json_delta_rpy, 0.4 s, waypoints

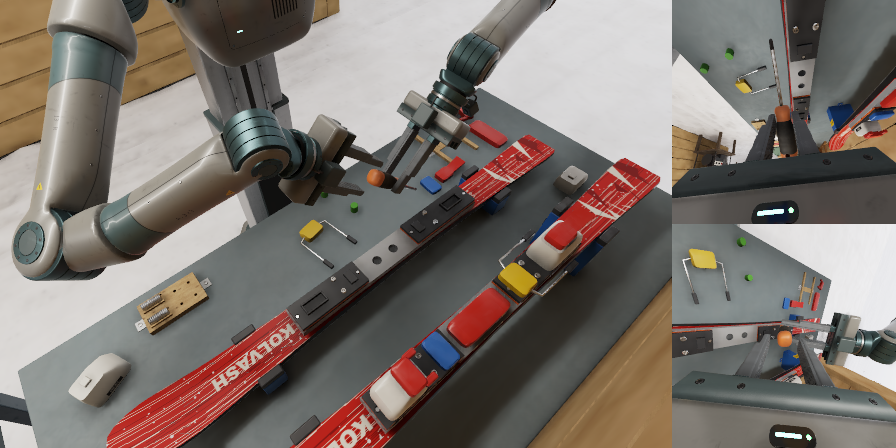R 487 -48 297, 0 71 -71, 0 71 71, 52. L 488 24 230, 0 -67 -75, 100 0 0, 30. Base. Camera 833 -361 801, -48 33 -81, 62 78 -4

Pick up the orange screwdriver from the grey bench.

{"right": {"position": {"x": 0.7, "y": 7.2, "z": -7.5}, "rotation": {"roll": 0.0, "pitch": 0.1, "yaw": 0.0}}, "left": {"position": {"x": -0.2, "y": -0.1, "z": 0.1}, "grip": 0.00}}
